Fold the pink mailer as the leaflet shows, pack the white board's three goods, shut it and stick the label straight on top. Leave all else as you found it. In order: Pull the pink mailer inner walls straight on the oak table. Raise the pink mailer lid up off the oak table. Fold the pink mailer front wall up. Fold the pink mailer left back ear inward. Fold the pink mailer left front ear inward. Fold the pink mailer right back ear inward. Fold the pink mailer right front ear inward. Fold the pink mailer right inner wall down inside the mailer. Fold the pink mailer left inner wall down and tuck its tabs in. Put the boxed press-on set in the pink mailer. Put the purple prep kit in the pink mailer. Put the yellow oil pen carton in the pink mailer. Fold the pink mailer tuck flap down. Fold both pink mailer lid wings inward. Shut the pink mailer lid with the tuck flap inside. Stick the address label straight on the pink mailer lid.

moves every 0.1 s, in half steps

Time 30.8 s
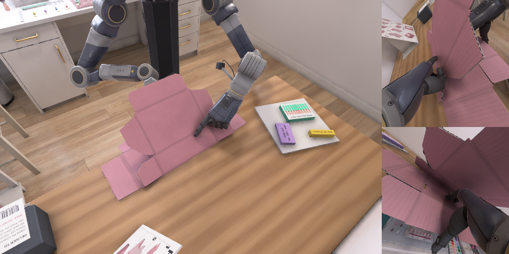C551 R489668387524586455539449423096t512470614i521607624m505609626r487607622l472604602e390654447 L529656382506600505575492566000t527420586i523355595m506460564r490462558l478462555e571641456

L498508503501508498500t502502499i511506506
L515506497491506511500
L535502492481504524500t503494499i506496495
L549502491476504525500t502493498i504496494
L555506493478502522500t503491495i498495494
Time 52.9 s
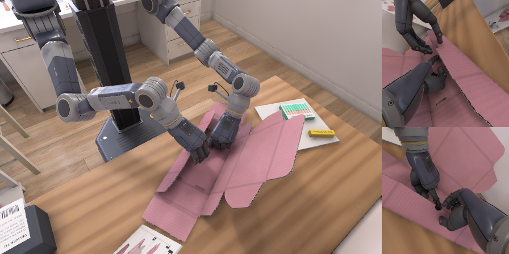C551 R505651351503600499589497455028t516530623i521572625m504572625r487572622l472574609e412632379 L528668368499600499554501584000t529418586i528355595m504460566r490462558l478462555e521632459

R463494518495482494500t501504500 Lt498508505i495506507m500502497
R461504519495476494500t501500500 Lt499506503i496505505m501500496
R461512519495470494500t500497501e452530502 L502518506t501503500i497503504m501499499
R461514519494468492500t500495501e449530504 L502518506506500495500e504494499
R466512518495472494500t499495501
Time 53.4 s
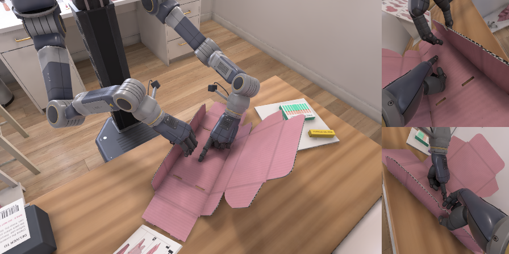C551 R495652357510599495597489480029t516528624i521572625m504572625r487572622l472574609e400640380 L528668368500600500555500584000t529421582i525354594m505461563r490462558l478462555e522631460

R481506511497484497500t499494501
Rt499495500
Rt499496500
hold
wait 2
R499502498
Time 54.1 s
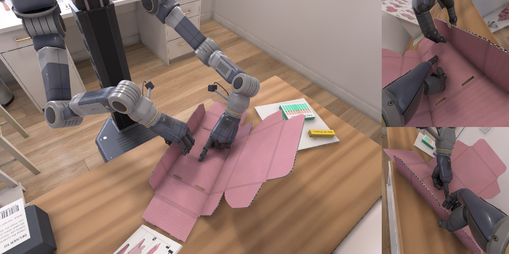C551 R494652358511599495598488484035t515522624i521572625m504572625r487572622l472574609e397642380 L528668368500600499555500584000t529421583i525354594m505461563r490462558l478462555e522631460

hold
hold
Rt500502500i500499500m500498500r500497499l500498500 Lt502495503i502500500m500499501
Rt500505500i500496500m500495500r500494499l500495500 Lt503492501i504498496m501498501
Rt500505500m500495500l500495500 Lt504490499i505496494
Rt500505500i500496500m500495500r500495500l500495500 Lt504493498i504496494m501498501
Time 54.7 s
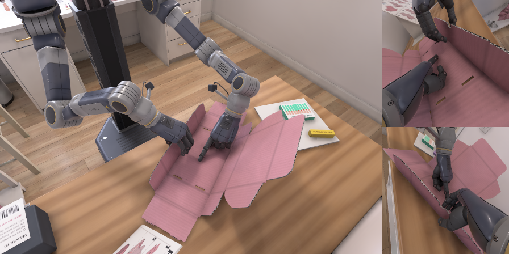C551 R494653358511599495598488484028t515526624i521569625m504568625r487567621l472570609e397642380 L528668368501600500555500584000t532414584i528352592m506459563r490462558l478462555e522631460

Rt500504500i500496500m500495500r500496500l500495500 Lt500500503i502496494
Rt500504500i500496500m500495500r500496500l500495500 L500512503t498504504i498501502m500499502
Rt500504500i500496500m500495500r500496500l501495500 L500496503t497505503i497504506m499500503
Rt500504500i500496500m500495500r500496500l501495500 L500476503t498504502i497505508m498500504
Rt500504500i500496500m500495500r500496500l500495500 L498458501t499502501i498504505m498501503
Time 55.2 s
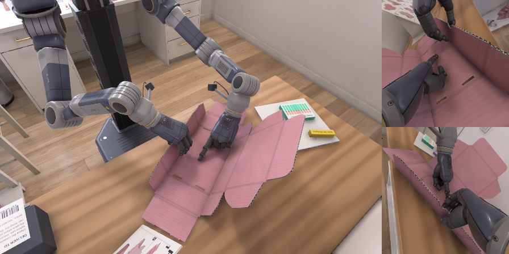C551 R494653357511599495598489484015t515532624i521563625m504560626r487561621l473562609e397642380 L528666368501600502555498584000t531416587i528353593m505459566r490462558l478462555e522630459

Rt500504500i500496500m500494500r500496500l500495500 L497454503i499503504m500501500
Rt500505500i500496500m500494500r500496500l500495500 L497472505m501501498
Rt500505500i500496500m500494500r500495500l500495500 L498490504i500501501m501500497
Rt500505500i500495500m500495500r500495500l500495500
Rt500505500i500495500r500495500
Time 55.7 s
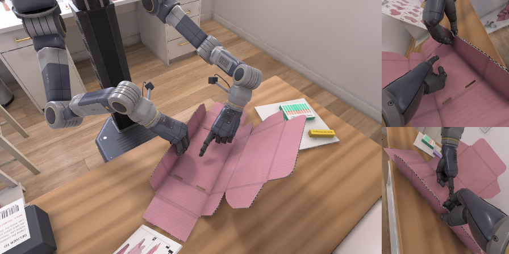C551 R494653357511599495598488484002t516538625i521557625m504552626r487554621l472554609e397642380 L528660369502600502555497584000t530417588i527357597m505460564r490462558l478462555e523627459

Rt500502499i500498500r500496500l500498500
Rt501515494i500494497m501496497r500496500l500497500 L498498501
R500500503t503528486i499487493m501492495
R498500504t504537480i499481491m501490494
R498498504t504534481m501489494
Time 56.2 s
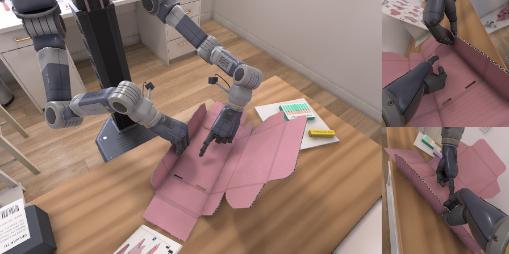C551 R494653358511599495598488484000t516542623i519555625m504551625r487549621l472550609e397642380 L528660369502600502555497584000t530417588i527357597m505460564r490462558l478462555e523627459

Rt503532482
Rm500488493
hold
hold
R490500513501506502500 L490496506500502500500
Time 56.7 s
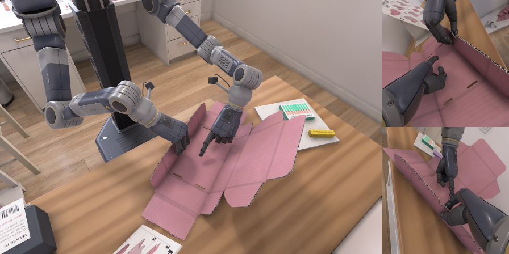C551 R494652358511599495598488484000t518541624i518553624m508551625r487549621l472550609e397642380 L528660369502600502555497584000t530417588i527357597m505460564r490462558l478462555e523627459

R482498525503516503500 L481494511500506500500
R477498532503520503500 L478492514500506500500
R476498533503520503500t501534481m498487493 L478492514500506500500
R476500533502520506500 L478494514500508500500
R477500532502522506500 L476494512500508500500
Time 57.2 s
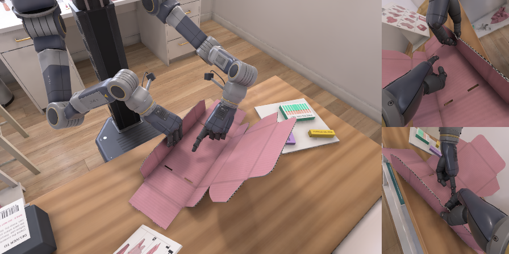C551 R488652366507600495594492466000t516542623i517554625m502551625r487548621l472550609e395646384 L523658372502600502560497580000t530417588i527357597m505460564r490462558l478462555e523630461

R477500532504522505500t502533482i503481491m502490495 L476492512500506500500
R476498533504520505500 L478492514500506500500
R476498533504520505500 L478492514500508500500
R477498532503520503500t500532482i500482491 L475494513500508500500
R477498532503520503500 L475494513500506500500
